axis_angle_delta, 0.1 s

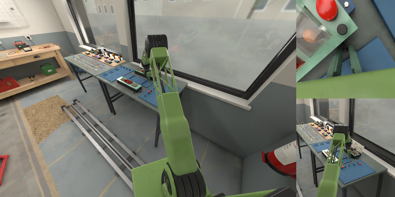R 1029 -130 819, 3 -17 -99, -99 -15 0, 21. Base. Head -16 42. Camera 20 172 1474, 71 -20 -67, -28 -96 0

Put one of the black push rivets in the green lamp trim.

position: 0.0 0.0 -0.1; gripper: 0.9
base: 0.0 0.0 0.0
